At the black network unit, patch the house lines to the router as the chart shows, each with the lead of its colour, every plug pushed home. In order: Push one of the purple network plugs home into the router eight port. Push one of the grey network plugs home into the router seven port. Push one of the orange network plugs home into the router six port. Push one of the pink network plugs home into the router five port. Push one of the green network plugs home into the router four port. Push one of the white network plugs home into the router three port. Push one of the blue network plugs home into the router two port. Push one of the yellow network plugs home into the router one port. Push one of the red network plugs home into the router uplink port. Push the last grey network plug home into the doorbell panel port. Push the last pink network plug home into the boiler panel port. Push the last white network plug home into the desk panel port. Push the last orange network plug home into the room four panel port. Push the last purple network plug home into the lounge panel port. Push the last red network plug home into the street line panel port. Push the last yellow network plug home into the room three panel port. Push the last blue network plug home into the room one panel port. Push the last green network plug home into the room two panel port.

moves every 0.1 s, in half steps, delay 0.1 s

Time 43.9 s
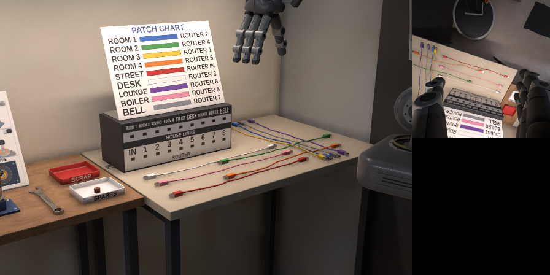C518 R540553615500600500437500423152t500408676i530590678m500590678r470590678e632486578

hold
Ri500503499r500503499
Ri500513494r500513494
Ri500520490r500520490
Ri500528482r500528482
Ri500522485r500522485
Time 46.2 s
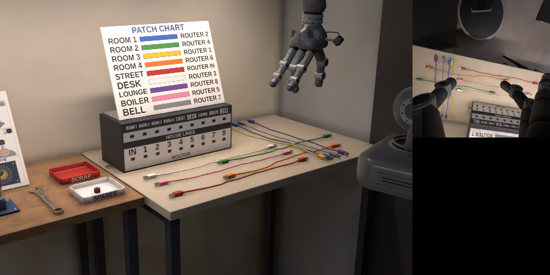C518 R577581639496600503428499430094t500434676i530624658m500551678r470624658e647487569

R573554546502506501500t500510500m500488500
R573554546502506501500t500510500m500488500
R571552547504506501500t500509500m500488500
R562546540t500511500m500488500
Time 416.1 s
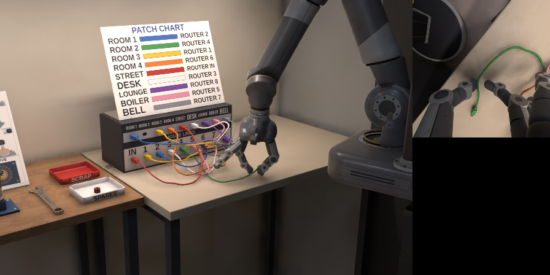C518 R538645633498599515404494528015t500480676i530618663m500518678r470615665e590494606

R502462501t500498500r500508493
R500462500
R500464500i500503497r500503497
R500470500i500503497r500505496
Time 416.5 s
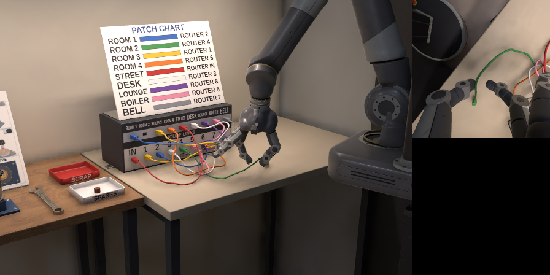C518 R538637633497599515404493528021t500477676i530621661m500520678r470621661e597491603

R500482500
Rr500503497
Ri500503497r500504496
hold
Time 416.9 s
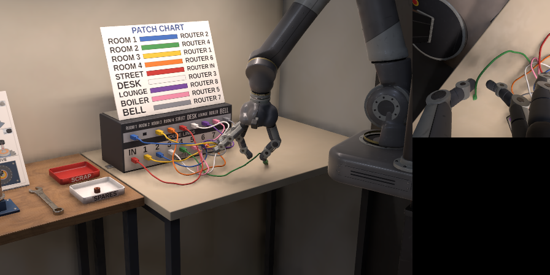C518 R538633633498599515404493528021t500477676i530620661m500520678r470621660e600490601

Ri500503497r500503497
R503500505t500497500i500503497m500504500
R511500516500502500500i500506494
R520500528r500503497
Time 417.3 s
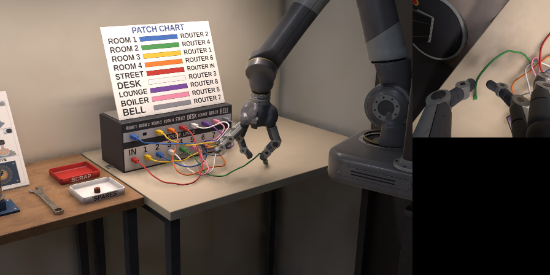C518 R539633634498599515404494528023t500476676i530618663m500522678r470619662e600490601

R522500535501502498500r500503497
R521500539
R518500542501502498500r500506494
R515500543
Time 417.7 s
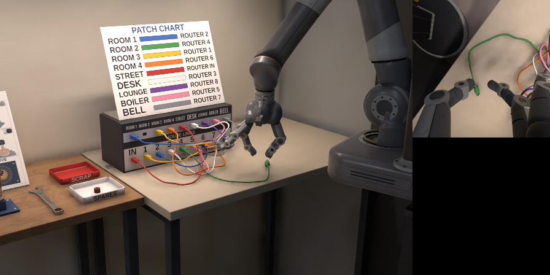C518 R543633642499599515405494530027t500474676i530619662m500524678r470618663e601490602

R513502542499502497500
R512502538
R509500530501502498500
R505498523i500507494
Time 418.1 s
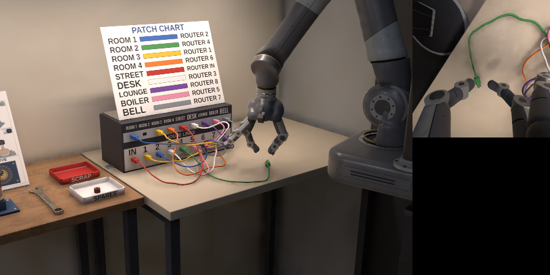C518 R546634650500599514405496531027t500474676i530619662m500524678r470619662e600490606

R504500514i500508493
R503502510i500506494
R501500504i500505494
hold
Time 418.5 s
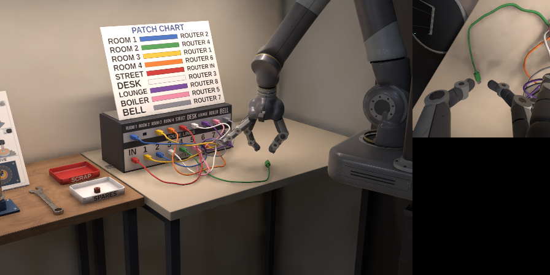C518 R547634654501599515405496531027t500474676i530625657m500524678r470619662e600491607

hold
Ri500502498
Rt500502500i500502499m500498500
R500500500497498497500t500510500i500501500m500490500
R499500502496492494500t500502499i500498502m500496499r500505495
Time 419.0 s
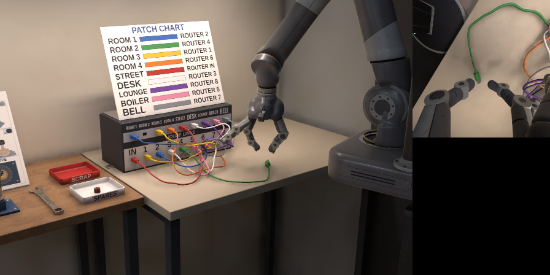C518 R547634654501599515405496531027t500474676i530626655m500524678r470619662e600491607

R499502504493484489500t500501500i500498502m500499500r500506495
R499502504490478486500t500505500m500495500
R499502504491474484500t500505499i500498502m500493498r500504496
R498504506491472482500t500501500i500500501m500499500r500503497
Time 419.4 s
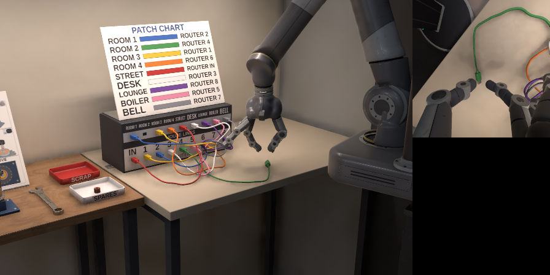C518 R547634654506599511403503523019t500478676i530625657m500520678r470620661e597492610

R498504506492474480500t500501500m500499500
R498508506493474478500t500504499i500498502m500494499r500499501
R499514504496476482500t500503501i500499500m500498501r500501499
R499524504498482487500t500503499i500499500m500495498r500499501
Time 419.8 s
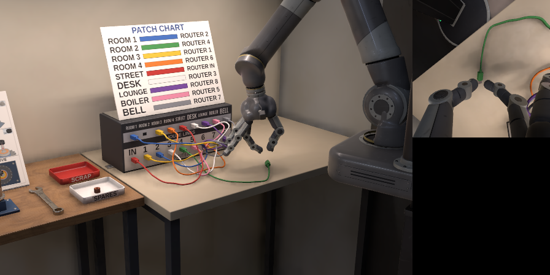C518 R547635655520598506402520499010t500481675i530624658m500515677r470624657e591495615

R499532502498490493500t500499501i500502498m500502501r500501500
R502536501499496497500t500500501i500503497
R503530499t500500501i500503497
R503520499i500503497r500499501
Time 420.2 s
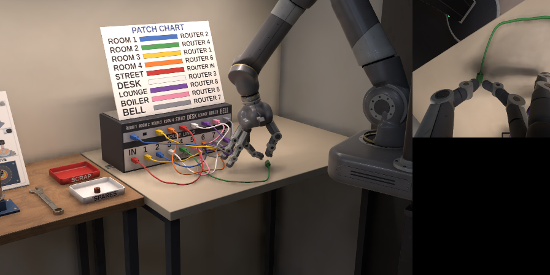C518 R547641656525597506404526490006t500483676i530620661m500513677r470626656e585499619

R503512497i500503497
R505510497i500507494
R508508496499498502500i500507494
R512504496501498511500r500498501
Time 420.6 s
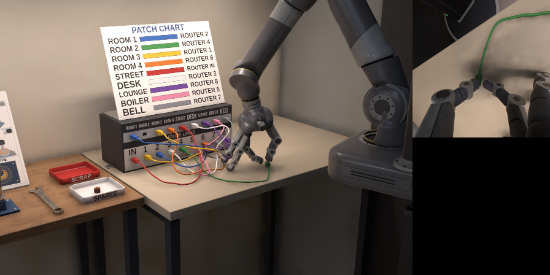C518 R547644656524597507404525491007t500484676i530618663m500514678r470626656e584500620

R515502494501496515500r500497502
R514502496499498515500
R511504498499498515500
R511504499501498515500
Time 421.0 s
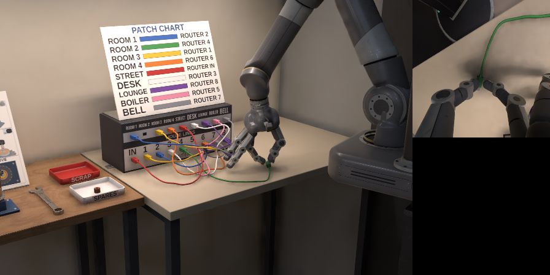C518 R549645656514599507402515490007t500484676i530625657m500514678r470625656e589497619

R511504498501498517500
R511504499501500517500r500498502
R510506501501500511500
R504508499
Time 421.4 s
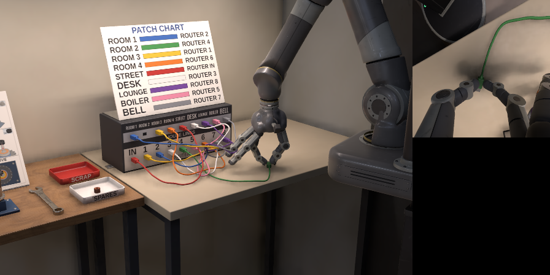C518 R551646656501600508401502490007t500484676i530625657m500514678r470625656e595495618

R500510500r500497503
R503512499t500498499m500502500r500496504
R503514499t500497499m500503500
Rt500497500
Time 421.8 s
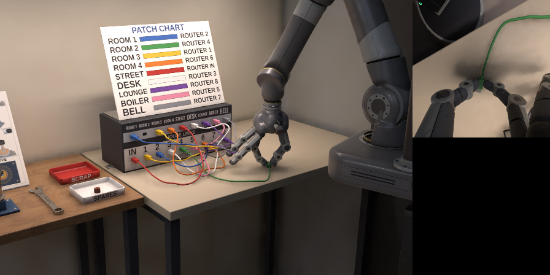C518 R551646656499600508401500490009t500483676i530625657m500515678r470626655e595495618

R502508501t500498500m500501500r500495505
R503508499t500498500
Rt500501500i500499500m500496499r500496504
R503506499t500505499i500496503m500491497r500493506
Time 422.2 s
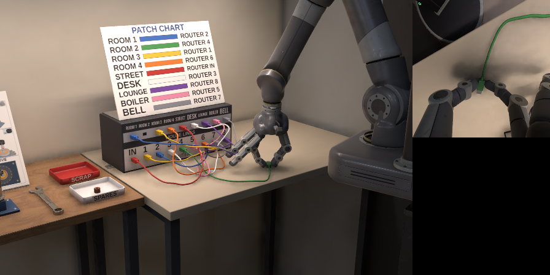C518 R551647656499600508401500490013t500481675i530625657m500517678r470627654e595495619

Rt500509497i500493506m500485494r500491508
Rt500511496i500492506m500484493
R503496499i500492506
R503484499i500492506m500485494
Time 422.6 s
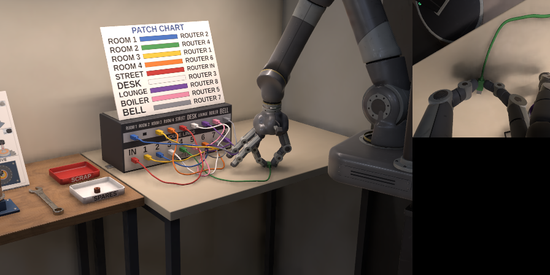C518 R551648656499600508400500490010t500481675i530619662m500515677r470625657e595495619

R503474497i500492505r500493506
R503468499i500492505r500492506
R502476501i500492505r500492506
Ri500492505r500492506
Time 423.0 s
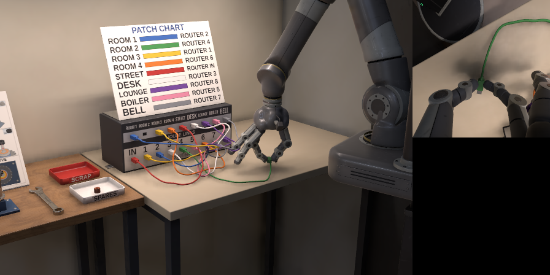C518 R551642655500600508401500489010t500482675i530609669m500515677r470620661e598493616

R500498500i500492505r500492506
Ri500492504r500492506
Rr500492505
R500492500t500517493i500498501m500475488r500492505
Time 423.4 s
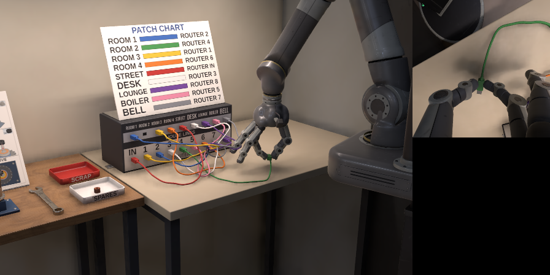C518 R551641655500600508401501489010t500482675i530600674m500515677r470614666e599493615

R496476501t500524489i500499500m500465481r500492505
R491458501i500499500m500465480r500492505
R485444499t500524488i500498501m500465480r500492505
R479436495500496500500r500492504
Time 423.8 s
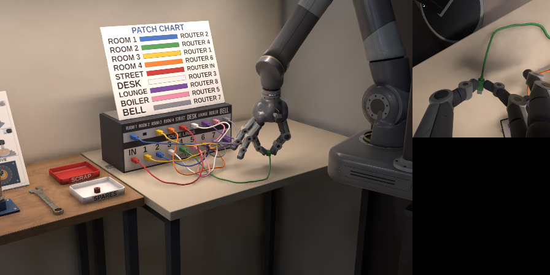C518 R550636656500600508401501489008t500483675i530596675m500514677r470607670e602491612

R474430489500490500500r500494503
R470434477500486500500
R463440466501484498500i500499500r500495502
R459450459501484498500
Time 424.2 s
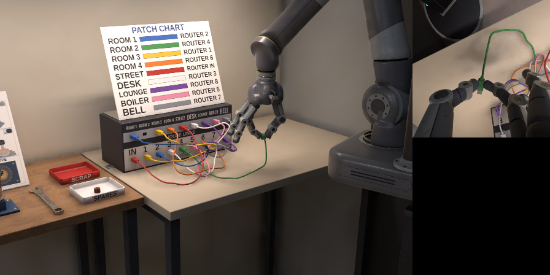C518 R545621653499600509401500483008t500483675i530595676m500514677r470599674e607489604

R452462454500484500500
R446472452500484500500
R440480452501486498500
R437486455501486498500
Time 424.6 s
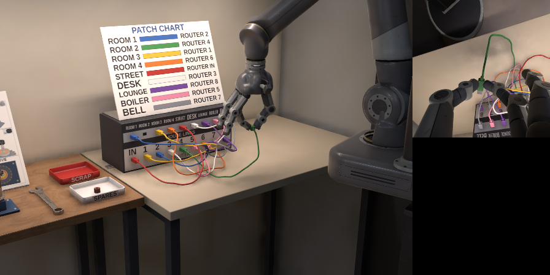C518 R534612643498600509404501471008t500483675i530594676m500514677r470595676e608488599

R434490457500486500500
R434492459500486500500
R434496459500486500500
R433498460502486501500
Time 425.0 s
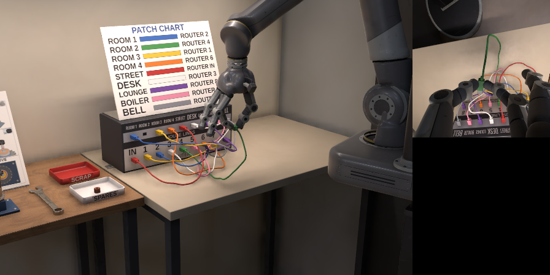C518 R520609633499600510408503461008t500483675i530594676m500514677r470595676e602490602

R430498464501486503500
R429498467499486502500
R427500473500486500500
R425500477502484501500
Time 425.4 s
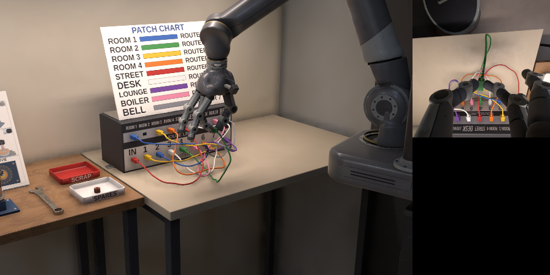C518 R504609625498599510413503451008t500483675i530594676m500514677r470595676e592493606

R424500483502484501500
R423500495501486503500
R424504506501486503500
R425506517502484501500
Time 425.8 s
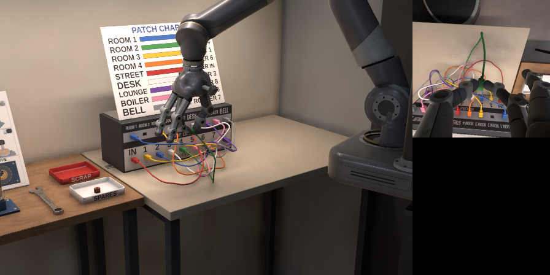C518 R487609622497599511419504441008t500483675i530594676m500514677r470595676e579499610

R426506526502484501500
R433508536499488502500
R440510547
R447512556e460544531
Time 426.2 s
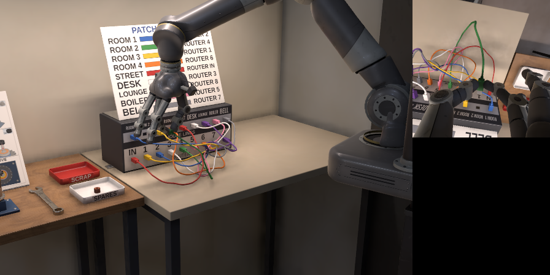C518 R471610627496599511426504433008t500483675i530594676m500514677r470595676e567508614

R453516558e462544531
R461520554
R470524545
R478526533
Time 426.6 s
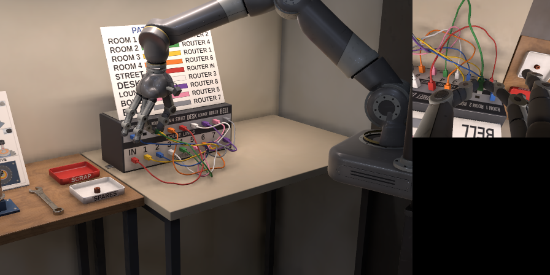C518 R461613639496599511426504433008t500483675i530594676m500514677r470595676e558518621

R486526523
R491520514
R496512507
R497504503
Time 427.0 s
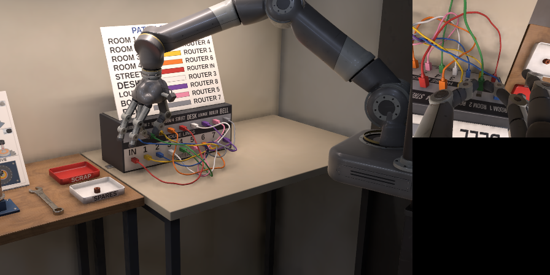C518 R457619645495599511426504432008t500483675i530594676m500514677r470595676e554524623

hold
R500500500
hold
hold
R499500502502500501500
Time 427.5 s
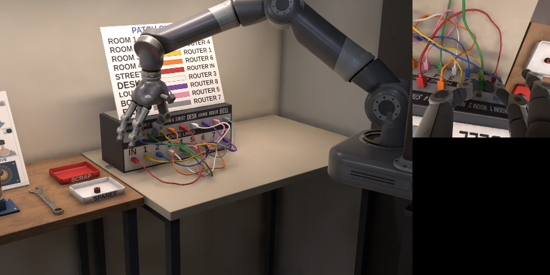C518 R456620646495599511426504433008t500483675i530594676m500514677r470595676e553524624

R498500506
R496500505503498499500
R496500507
R496500505500500500500
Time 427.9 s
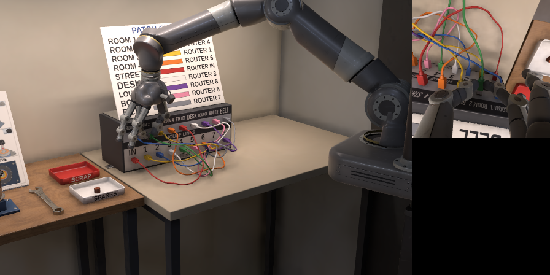C518 R455620647495599513427505432008t500483675i530594676m500514677r470595676e553525623

R498500506
R498500506
R496500505502498501500
R496500507503496503500
